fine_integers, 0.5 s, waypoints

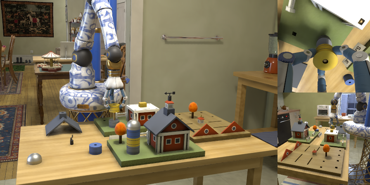R 283 203 109, 1 1 -100, 94 33 1, 42, tips 0 -26 145, 28 13 146, -29 9 146. Base. Camera 1735 367 488, -98 -3 -21, -4 100 2
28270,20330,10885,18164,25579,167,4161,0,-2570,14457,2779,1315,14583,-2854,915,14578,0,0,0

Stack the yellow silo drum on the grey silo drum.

28359,20352,6331,18154,25579,152,2705,0,180,13034,-1577,-524,11634,1769,-434,11475,14,-9,-2
